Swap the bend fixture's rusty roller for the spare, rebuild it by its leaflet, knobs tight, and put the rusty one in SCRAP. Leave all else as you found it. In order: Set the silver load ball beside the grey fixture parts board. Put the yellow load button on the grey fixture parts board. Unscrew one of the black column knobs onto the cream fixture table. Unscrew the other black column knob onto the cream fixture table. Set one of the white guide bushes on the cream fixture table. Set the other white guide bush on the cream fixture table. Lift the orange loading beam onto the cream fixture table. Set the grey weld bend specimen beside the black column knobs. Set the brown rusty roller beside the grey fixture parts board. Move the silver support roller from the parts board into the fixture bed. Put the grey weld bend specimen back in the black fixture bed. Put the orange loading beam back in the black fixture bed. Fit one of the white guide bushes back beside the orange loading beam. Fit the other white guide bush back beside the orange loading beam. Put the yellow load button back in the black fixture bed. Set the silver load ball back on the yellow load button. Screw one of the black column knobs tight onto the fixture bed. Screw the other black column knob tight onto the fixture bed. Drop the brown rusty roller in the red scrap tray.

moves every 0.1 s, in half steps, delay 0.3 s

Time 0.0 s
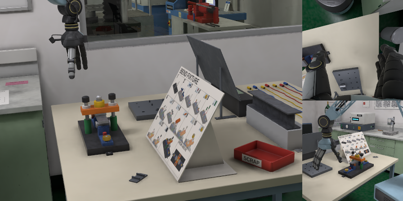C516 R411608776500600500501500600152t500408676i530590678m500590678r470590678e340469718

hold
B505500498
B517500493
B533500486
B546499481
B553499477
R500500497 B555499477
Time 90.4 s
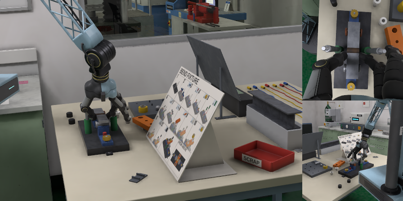C516 R448633684490591540597499525028t500474675i530601674m500526678r470596676e381481660

R499416498
R499398498
R498398501
R496418508
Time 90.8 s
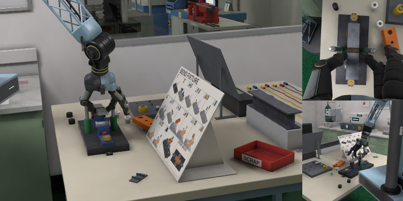C516 R448625684490591540597499525028t500474675i530599675m500526678r470594676e378478663

R488448518
R473480541
R454504567
R438524590501498502500
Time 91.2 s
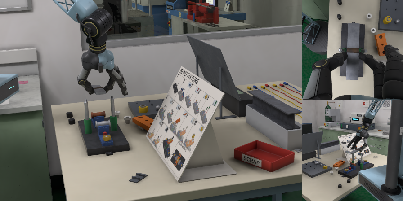C516 R447607685491591540597499525028t500474675i530599675m500526678r470594676e367470670

R434536598
R434546600
R433550599
R434556598
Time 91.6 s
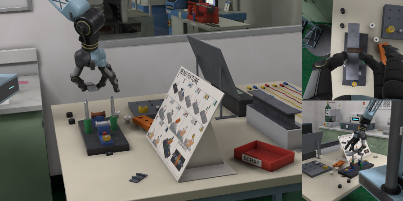C516 R437609700490591540597500526028t500474675i530599675m500526678r470594676e361466676

R436558594502498499500
R437564591
R439570587
R446576580
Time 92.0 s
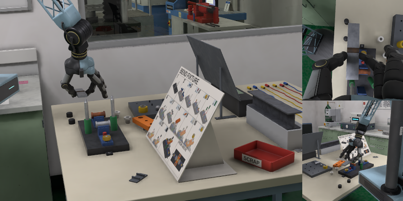C516 R423621720490591540597500526028t500474675i530599675m500526678r470594676e362465681

R455580568
R469572546
R483560524t500525489i500499500m500458479
R495542506t500509497m500484495
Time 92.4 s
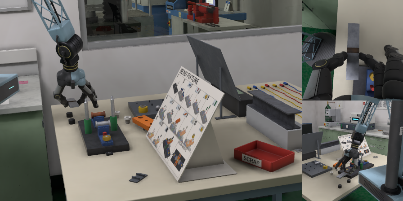C516 R411637738490591540596499526028t500474675i530599675m500526678r470594676e372469683

R497528500t500499500i500501500m500500501
R499512498i500501500m500501500
R500502500
Rt500500499m500500499
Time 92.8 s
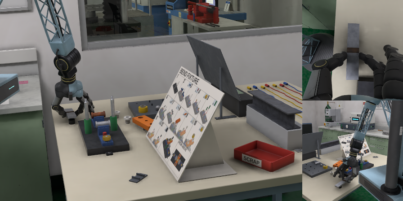C516 R408649743490591540596499526030t500473675i530598675m500526678r470594676e387479680

Rt500498499m500502499
Rt500493500i500508495m500506499r500510495
Rt500492501i500514491m500506500r500517491
Rt500494501i500519487m500504500r500517491
Rt500498501i500516489r500516490
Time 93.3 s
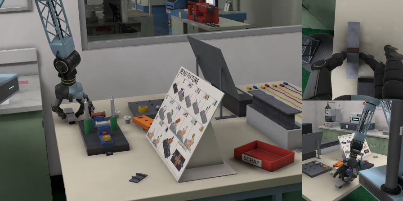C516 R407650743490591541596499526035t500471675i530599675m500529678r470594676e389480678

R500498497i500512491r500514489
R503486493i500507494r500512491
R505472487498498501500t500498500m500502500
R511458478t500494500i500504497m500506500r500504497
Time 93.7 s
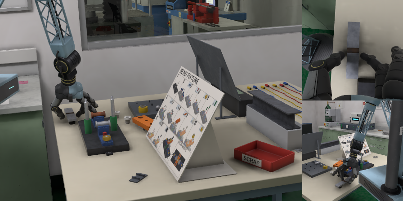C516 R407650743490591541596499526046t500464676i530617663m500534678r470612667e389480678

R520448466494500499500t500491500i500503497m500509500r500501499
R539446448488502496500t500490500i500504496m500509500
R554446435479500495500t500493500i500502498
R569452427475500496500
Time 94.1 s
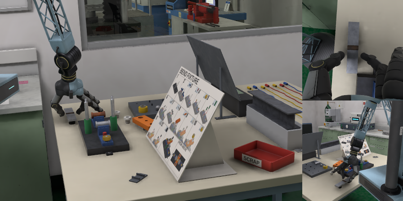C516 R409644740489591540596500527049t500463676i530621661m500536678r470624657e383476680

R577456422474502494500
R580462419471502493500
R579466420470500492500
R574474428470500492500
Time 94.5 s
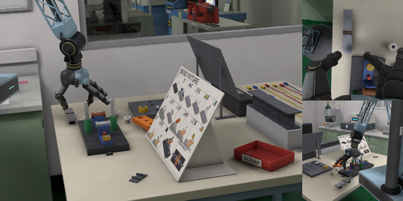C516 R419633727492595529596500527066t500454676i530625657m500544678r470624657e370467689

R564482438474500494500
R548494454479500495500
R530502469487500495500
R514504485
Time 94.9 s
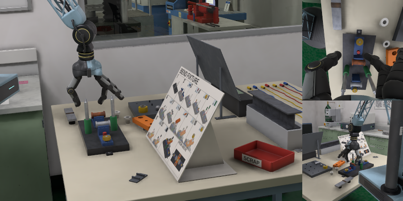C516 R435626711498599510597500526067t500454676i530625657m500544678r470624657e367465696

hold
R502500499497500500500
R500500500
hold
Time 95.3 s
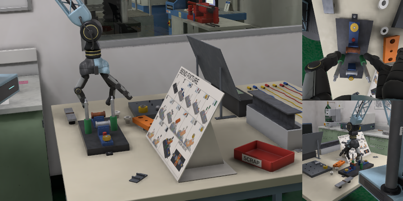C516 R442625704500600501597499525067t500454676i530625657m500544678r470624657e370466698

hold
hold
hold
R500502500
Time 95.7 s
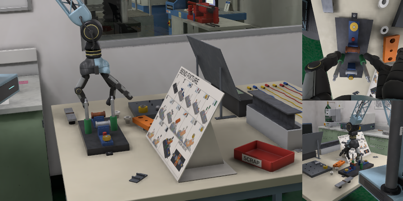C516 R443625704501600500597500525067t500454676i530625657m500544678r470624657e370467699

hold
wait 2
R500514500
R498530501
R498542501
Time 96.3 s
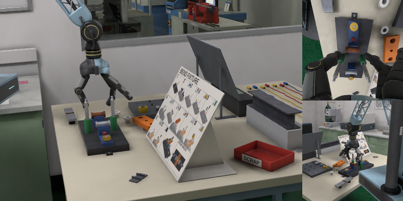C516 R443626704501600500597500525067t500454676i530625657m500544678r470624657e370467699

R498542501t500502500m500499500
R500536500502498499500t500505500m500495500
R500526500
R499512498t500505500m500495500
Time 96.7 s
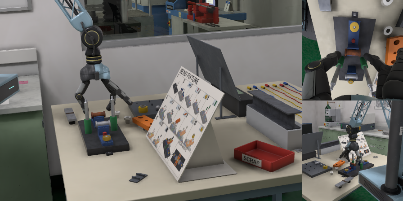C516 R442632704500600500597500525067t500454676i530625657m500544678r470624657e374469699

Rt500505500m500495500
Rt500505500m500495500
R500500500t500505500m500495500
Rt500505500m500495500
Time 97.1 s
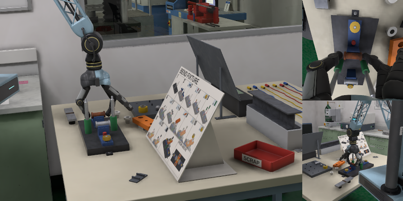C516 R442637704501600500596499526058t500458676i530625657m500539678r470624657e379471698

Rt500503499
Rt500508498i500495505m500487497r500495504
Rt500514497i500493506m500478494r500493506
R500498500t500515496i500493506m500476493r500493506
R500486500t500517496i500492506m500476493r500492506
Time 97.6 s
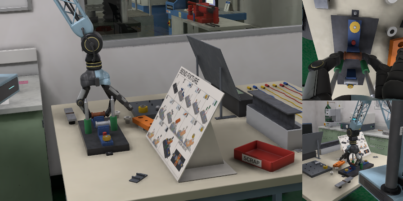C516 R442637704501600500596499526051t500462676i530625657m500536678r470624657e379471698

R501472502i500492506m500475493r500492506
R510464508500496500500i500492506r500492506
R523466516498488501500i500492505r500492505
R551476530498476501500i500492505r500492505
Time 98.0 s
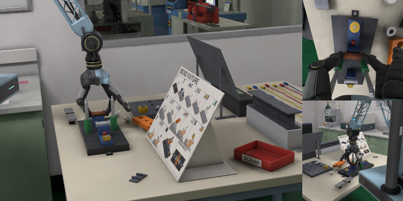C516 R442635704501600500596499526048t500463676i530616664m500535678r470615664e378471698

R574484546500464500500i500492505r500492505
R595492558499456498500i500492505r500492505
R605498566497450500500
R610502569499448498500
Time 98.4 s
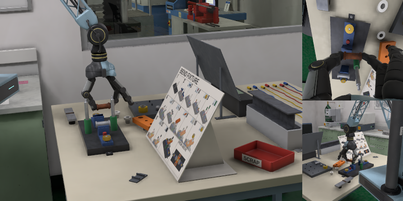C516 R449629709500600500593500538048t500463676i530606671m500535678r470606671e376470699

R610506569498448497500
R609506568499448496500
R608508571499448496500
R610512567499448496500
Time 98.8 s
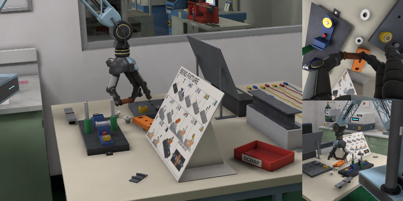C516 R471629722501600499573500568048t500463676i530600675m500535678r470599675e389478701

R609512568499448496500
R608512571499448496500
R609514568501448494500
R609516568502448496500
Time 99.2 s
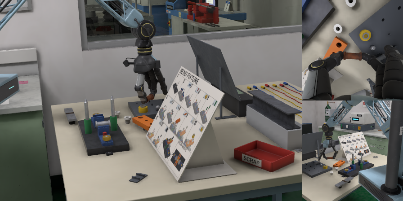C516 R494631737503600498542500591048t500463676i530599675m500535678r470599675e404490704

R608518566502450496500
R597520561501454494500
R583518552501460494500
R558514537501472494500
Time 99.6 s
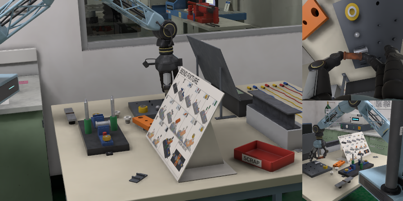C516 R517634751505600500506500600048t500463676i530599675m500535678r470599675e419508707

R539512524500482497500
R518506512
R505502504
hold
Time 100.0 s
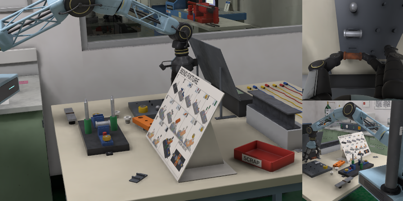C516 R533638761506600501480500598048t500463676i530599675m500535678r470599675e430527713

hold
R498516497
R497534495t500512497m500481495
R495540493t500504499m500493499
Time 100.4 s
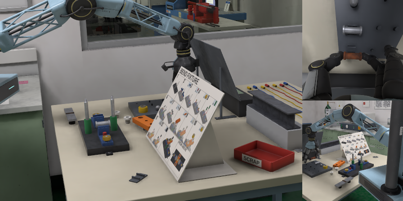C516 R534638762507600502478500598048t500463676i530599675m500535678r470599675e431530714

R498530494t500499500m500501500
R498512497
Rt500499500
Rt500499500m500500499
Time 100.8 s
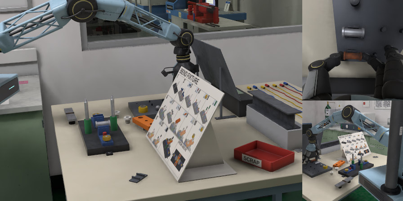C516 R533645761507600502478500598049t500463676i530599675m500535678r470599675e432532714

R500500500t500497500m500502500
Rt500493500i500508495m500507500r500509495
Rt500491500i500514491m500508500r500514491
Rt500494500i500519487m500506500r500514491
Ri500515489r500512491
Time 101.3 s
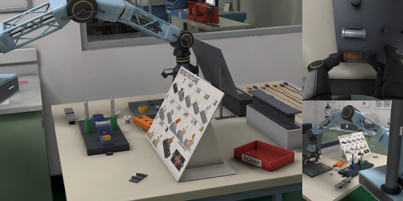C516 R533646761507600502478500598053t500461676i530599675m500537678r470599675e432532714

R499490498i500512491r500513490
R499474498i500507494r500511491
R494452499i500505496
R485436496
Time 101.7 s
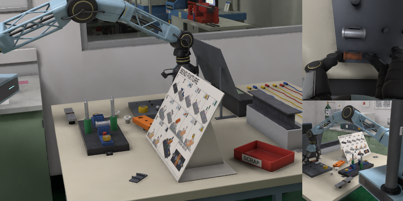C516 R533646761507600502478500598067t500454676i530616664m500544678r470613666e432532714

R464438491498500504500i500504497
R435458484499500508500i500502498
R424488485500500510500
R439510487499500508500
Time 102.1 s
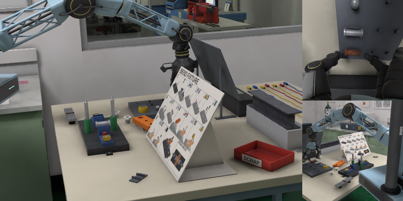C516 R532637761507600502478500598067t500454676i530623659m500544678r470624658e430527713

R465518493i500502498
R486514498
Ri500503497
hold
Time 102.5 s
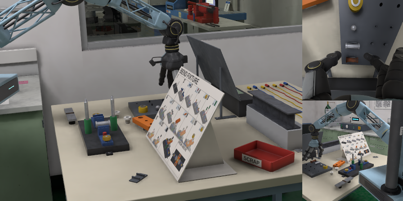C516 R519633758503600501478500598067t500454676i530623659m500545678r470624657e424515709

hold
R500516500
R499530498
R500542500
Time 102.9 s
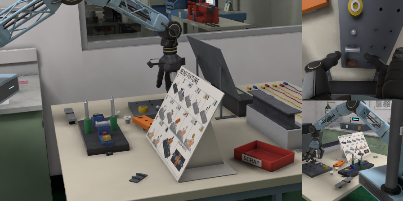C516 R517635757501600500478500598067t500454676i530622659m500544678r470624657e424515709

R500544500t500502500i500503498m500498500
R500536500t500505500m500495500
R500526500
R500514500500500500500t500505500m500495500
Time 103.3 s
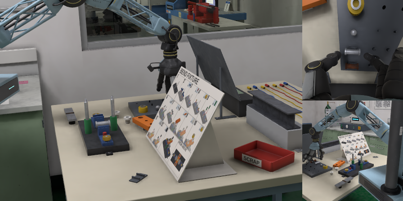C516 R517640757501600500478500598067t500454676i530622659m500545678r470624657e425518709

Rt500505500m500495500
Rt500505500m500495500
Rt500505500m500495500
Rt500505500m500495500
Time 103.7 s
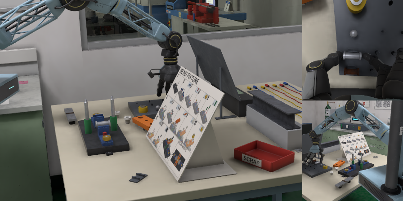C516 R517646757501600500478500598059t500458676i530624657m500540678r470624657e427521710

Rt500503499m500496499
Rt500508498i500495504m500487497r500495504
Rt500514497i500493506m500478494r500493506
R499496498t500515496i500493506m500476493r500492506
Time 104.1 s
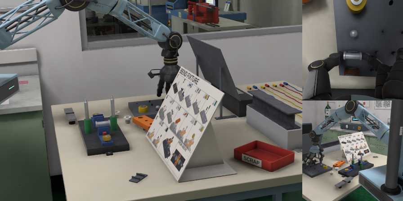C516 R517646757501600500478500598051t500462676i530625657m500536678r470624657e427521710

R499484498t500517496i500492506m500475493r500492506
R497472500500502500500i500492506r500492506
R491464494500506500500i500492506r500492505
R480460485501512502500i500492505r500492505e481466484
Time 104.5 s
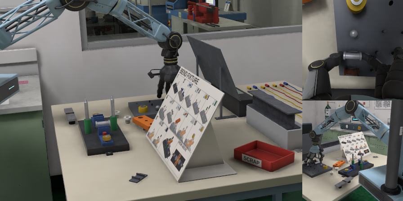C516 R517646757501600500478500598048t500463676i530618662m500534678r470617663e427521710

R457460467501526502500i500492505r500492505e467444474
R434464451500540500500i500492505r500492505e452426473
R413470439500550500500i500492505r500492505
R402474430498556501500i500492504r500492504
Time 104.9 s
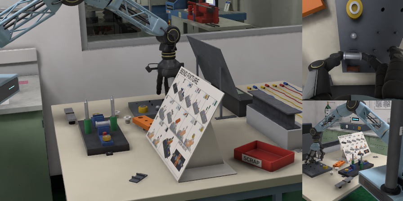C516 R514638755501600501485500599048t500463676i530608669m500534678r470608669e424516708

R397476426500560503500
R395478427500560503500
R397482426500560503500i500497501r500497501
R397484426501560502500
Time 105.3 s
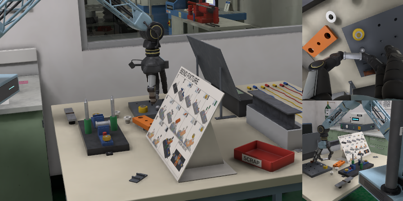C516 R496633742501600500522500598048t500463676i530599675m500534678r470598675e412499703

R397488426501562502500
R395488424500562503500
R397490426500560503500
R399492429498558501500
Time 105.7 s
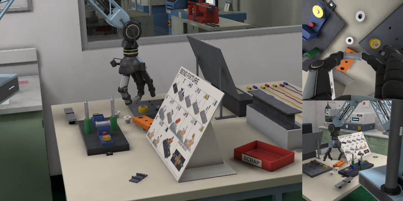C516 R474630727501600501562499579048t500463676i530595676m500534678r470595676e396483700

R411496436498552501500
R426500447500544503500
R446504462500532503500
R466506475500520503500
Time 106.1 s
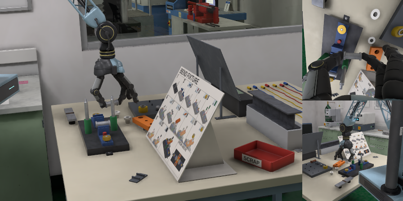C516 R453628711501600500589499545048t500463676i530595676m500534678r470595676e380472698

R484504487498510501500
hold
R500498500
hold
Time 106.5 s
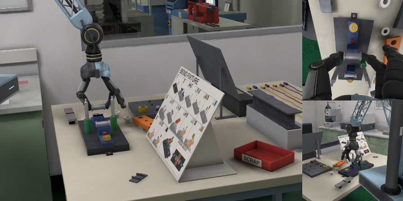C516 R442629704501600500597499525048t500463676i530595676m500534678r470595676e373468698

R500502500
R501516502
R501532504t500512497m500481495
R501536504500498500500t500504499m500494499
R500528503t500499500m500501500
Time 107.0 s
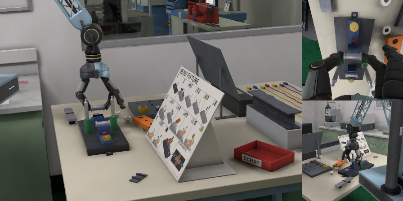C516 R442629704501600500597499525048t500463676i530595676m500534678r470595676e373468698

R500514503
Rt500499500
Rt500499500m500500499
Rt500497500m500502500
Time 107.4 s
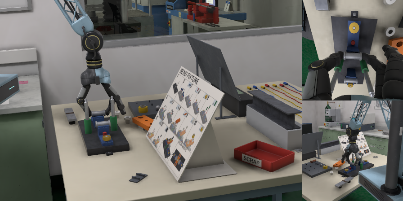C516 R443636704501600500597499526050t500462676i530595676m500536678r470595676e378471698

Rt500493500i500510495m500507500r500510495
Rt500491500i500519489m500508500r500517491
Rt500494500i500520488m500506500r500517491
Ri500519487r500516489
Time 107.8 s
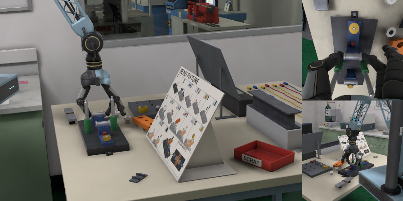C516 R442636705501600500597499526054t500460676i530595676m500538678r470595676e378471698

R499492498i500513491r500514489
R499478498i500508493r500511491
R498462501501500502500t500503500i500505496m500497500r500508494
R496452505t500507500m500493500
